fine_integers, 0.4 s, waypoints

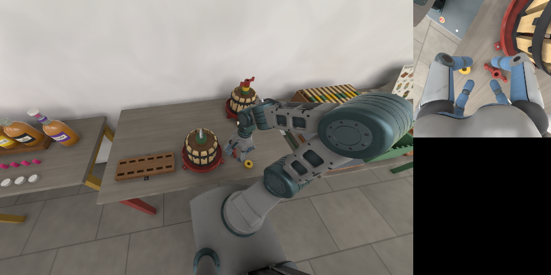R 330 -84 138, 0 0 -100, 99 -16 0, 61, tips 0 -40 158, 40 0 157, 0 40 157, -40 0 157. Base. Head -12 54. Camera 11 148 761, 58 -12 -81, -21 -98 0
32980,-8360,13792,-23925,-20301,46,6069,0,-3992,15755,3954,0,15748,0,3976,15747,-3986,0,15742,0,0,0,-2087,9418

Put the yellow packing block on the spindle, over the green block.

30024,-16372,4953,-23975,-20306,35,6110,0,-4006,15759,3992,0,15756,0,4011,15755,-4024,0,15751,0,1,-2,-2083,9418
